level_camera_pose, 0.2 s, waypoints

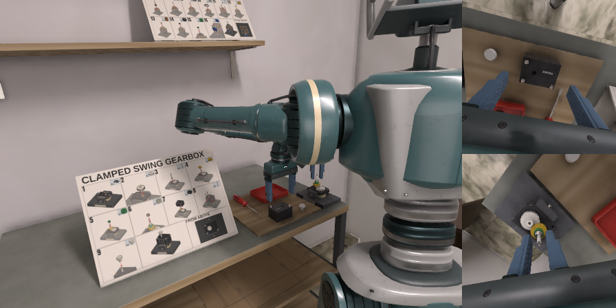R 313 431 1017, 0 100 -1, -100 0 3, 22. L 147 431 875, 0 100 1, -86 0 -52, 88. Base. Camera 530, -2 30 95, 100 6 0
R578608504500600499400500503022 L537608469500600501414500448088 B500500500

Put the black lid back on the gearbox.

R580601504500600499400500503040 L536614469499600500414500448088
